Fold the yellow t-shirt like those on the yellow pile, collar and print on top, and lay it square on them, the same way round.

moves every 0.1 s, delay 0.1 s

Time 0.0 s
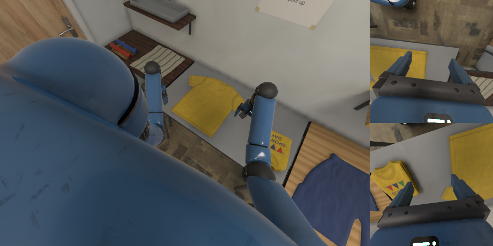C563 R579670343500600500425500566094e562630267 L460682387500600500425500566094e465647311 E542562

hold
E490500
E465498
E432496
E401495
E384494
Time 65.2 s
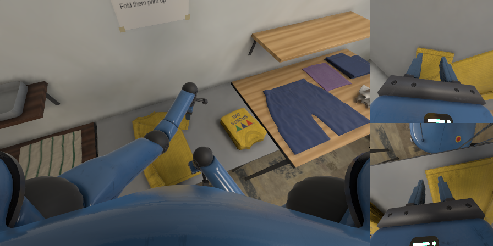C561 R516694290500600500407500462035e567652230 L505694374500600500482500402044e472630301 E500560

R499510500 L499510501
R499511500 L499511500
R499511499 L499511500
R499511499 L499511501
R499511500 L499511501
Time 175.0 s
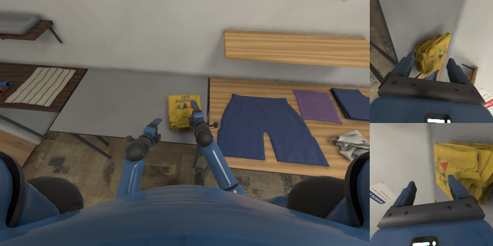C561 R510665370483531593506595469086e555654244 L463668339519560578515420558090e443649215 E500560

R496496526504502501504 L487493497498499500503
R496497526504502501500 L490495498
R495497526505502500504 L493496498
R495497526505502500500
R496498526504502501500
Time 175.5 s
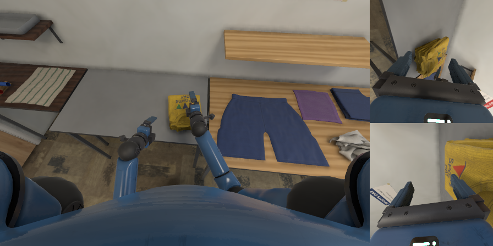C561 R508663385487523596504597478094e549653256 L458665338519561577514421559093e445649215 E500560

R496499526504503501500 L500500500
R496500527504503500500
R496501527504503500500
R497501526504503500500
R497502522503503500500
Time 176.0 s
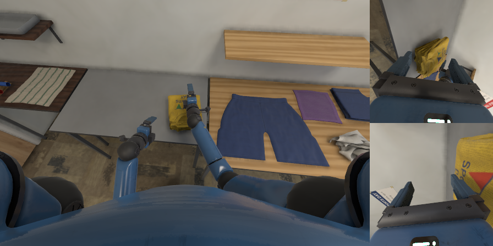C561 R505663400492515599502599485094e543650270 L458665338519561577514421559093e445649215 E500560

R498503519503503501500
R499505514
R500507511502500500500
R500508507
R499507504
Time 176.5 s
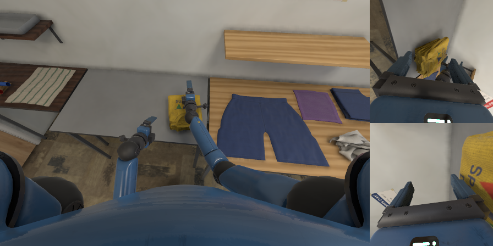C561 R505667408494511599501599489094e540647277 L458665338519561577514421559093e445649215 E500560

R499504502
hold
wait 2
R500500499
R499502499
R499503500501500500500
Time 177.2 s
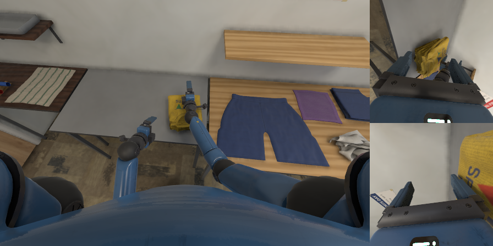C561 R504668408494511599501599489094e540647278 L458665338519561577514421559093e445649215 E500560

R500504500
R500505500
R500506500
R500505500
R500505500
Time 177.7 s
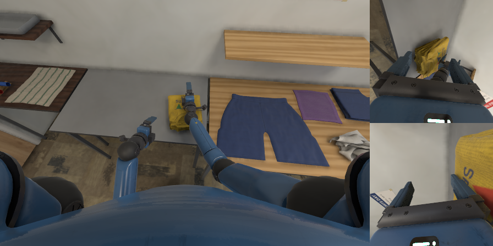C561 R504671408494510599501599490094e539647279 L458665338519561577514421559093e445649215 E500560

R500506500
R500506500
R500505499
R500505499
R500504500
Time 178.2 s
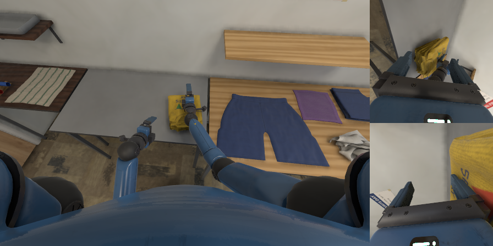C561 R504674408494510599501599490094e539646280 L458665338519561577514421559093e445649215 E500560

R500503500
hold
hold
hold
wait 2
R501496500
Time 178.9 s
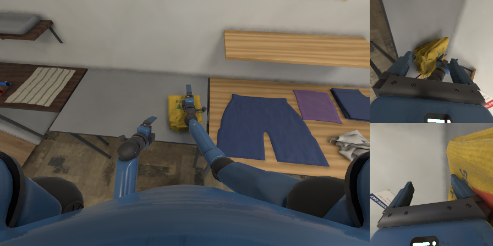C561 R504675408494510599501599490094e539646280 L458665338519561577514421559093e445649215 E500560

R500492500499500501500
R500488499
R500485499499499500500
R501484498498499500500
R502483496498499500500
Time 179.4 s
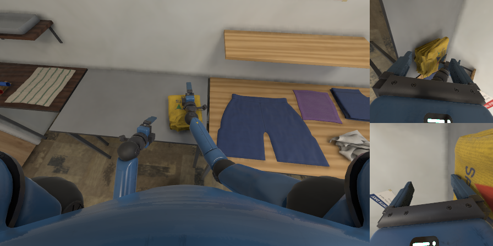C561 R504668408493513599500599487094e540647278 L458665338519561577514421559093e445649215 E500560

R505485491496498499500
R507487487494497499500
R509488482493496499500
R511491478493496499500
R512495476493496499500
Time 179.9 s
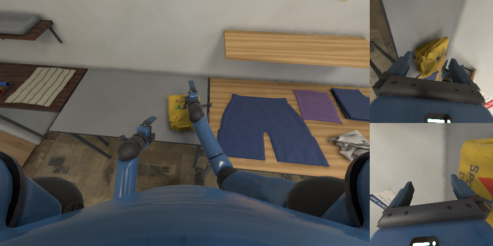C561 R509661400488523596503597477094e545651269 L458665338519561577514421559093e445649215 E500560

R512497476493497499500
R513498476493497499500
R514499475493497499500
R515500475493497499500
R515500475493498499500
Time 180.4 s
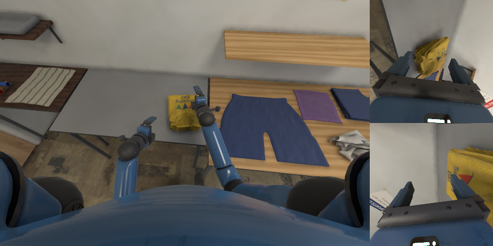C561 R516660386483537591507593464094e550653257 L458665338519561577514421559093e445649215 E500560

R514500475493498499500
R514501475493497499500
R515501476494498499500
R515501476495499499500
R514502475496499499500
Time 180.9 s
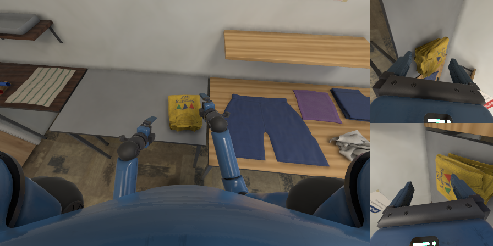C561 R525661372480548586510588453094e554654246 L458665338519561577514421559093e445649215 E500560

R514502475496499499500
R514501475496499499500
R513501476497499499500
R513502476497500499500
R514503475496500499500
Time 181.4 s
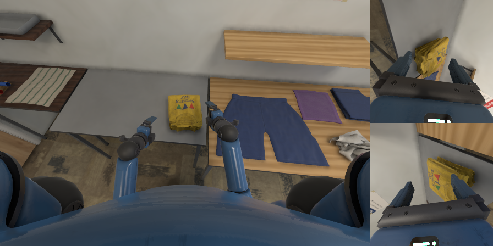C561 R532662358480554582512584448094e556653234 L458665338519561577514421559093e445649215 E500560

R513503475496499499500
R513504475497499499500
R512504477497500499500
R511503479497500499500
R509503483497499500500
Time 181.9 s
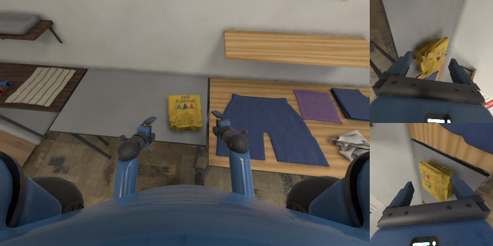C561 R539664345480559578515581443094e555651222 L458665338519561577514421559093e445649215 E500560

R507503486498499500500
R506503488498500499500
R505501491
R503501495
R501500498
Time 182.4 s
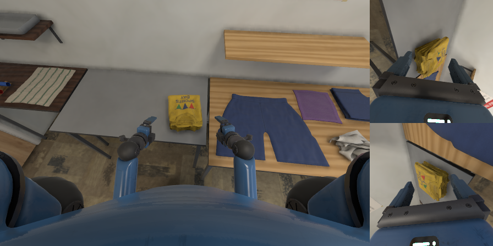C561 R542665339480561576515579440094e554649217 L458665338519561577514421559093e445649215 E500560

hold
R500500500
hold
hold
hold
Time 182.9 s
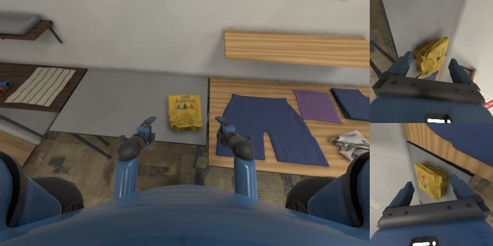C561 R543665339480562576515579440094e554649217 L458665338519561577514421559093e445649215 E500560

hold
hold
hold
hold
hold
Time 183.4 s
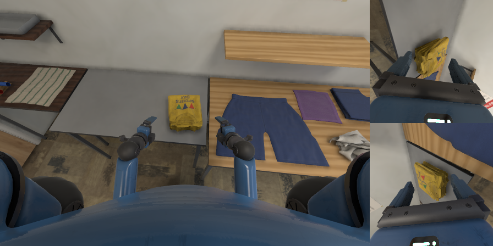C561 R543665339480562576515579440094e554649217 L458665338519561577514421559093e445649215 E500560

done
